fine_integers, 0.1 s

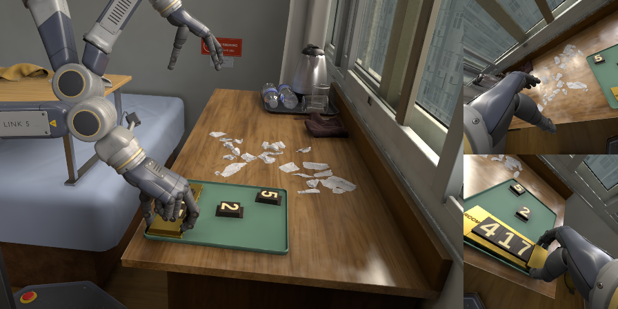R 377 -201 26, 4 2 -100, 96 -28 3, 51, tips 15 9 124, 24 75 125, 6 75 124, -10 43 56, -22 42 51. L 450 145 253, 0 0 -100, -100 0 0, 96, tips 15 12 123, 21 -106 124, 4 -106 125, -13 -107 122, -28 -104 102. Camera 378 -798 439, 17 89 -41, 99 -17 5
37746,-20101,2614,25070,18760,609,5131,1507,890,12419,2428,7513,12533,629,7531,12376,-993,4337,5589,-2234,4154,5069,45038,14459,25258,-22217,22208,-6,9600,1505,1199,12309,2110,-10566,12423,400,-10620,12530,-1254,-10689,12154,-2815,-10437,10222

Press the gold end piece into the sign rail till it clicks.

37477,-20086,757,25180,18863,424,3626,1756,5564,11145,2202,5433,12039,550,5514,11823,-1000,4352,5574,-2208,4155,5061,45194,14365,25227,-22217,22209,30,9600,1505,1199,12309,2110,-10566,12423,400,-10620,12530,-1255,-10689,12154,-2815,-10437,10222
